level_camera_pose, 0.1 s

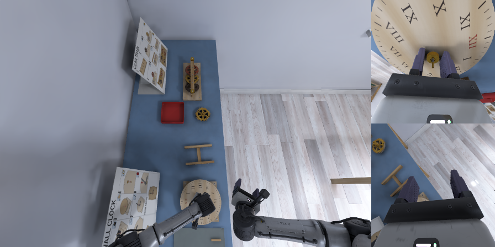R 266 750 -11, 38 64 66, 87 0 -50, 71. L 80 931 -80, 0 100 -2, -83 1 55, 35. Base. Head 0 69. Camera 983, 0 93 36, 100 0 0
R567687247538564566587500450071 L520733230500600498417501555035 B500500500 E500500

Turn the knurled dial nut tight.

R567687247538565566587500450071 L520733230500600499406501533000
